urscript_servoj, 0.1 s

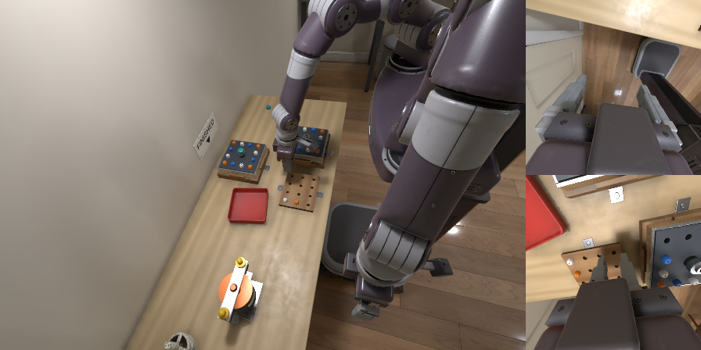R joints -40 52 20 87 -1 21 42, 379 80 77, 1 -1 -100, -2 -100 0, 27. L joints 75 7 27 120 0 26 -74, 137 471 244, 0 1 -100, 0 -100 -1, 94. Torso joints 801. Base. Camera 226 624 800, 26 -54 -80, -95 -27 -12
servoj([-0.7020, 0.8989, 0.3466, 1.5267, -0.0183, 0.3671, 0.7357]) # right
rq_move(183) # right
servoj([1.3030, 0.1144, 0.4720, 2.0896, -0.0055, 0.4498, -1.2985]) # left
rq_move(0) # left
set_torso([0.801])
set_base([0.000, 0.000, 0.0000])

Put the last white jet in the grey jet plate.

servoj([-0.7957, 1.0053, 0.2946, 1.3852, -0.0006, 0.4480, 0.8121]) # right
servoj([1.3032, 0.1151, 0.4717, 2.0890, -0.0043, 0.4511, -1.2997]) # left
set_base([0.000, 0.000, 0.0002])
